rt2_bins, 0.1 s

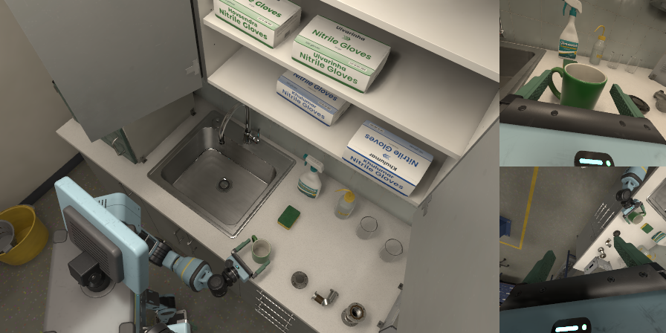R 295 -253 1524, 18 0 -98, 0 100 0, 110. L 519 147 987, 84 55 -2, 55 -84 0, 110. Camera 409 -354 2547, 7 50 -86, 99 -14 1

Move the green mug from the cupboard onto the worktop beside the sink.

0 128 128 128 128 128 128 0 120 123 131 128 128 128 0
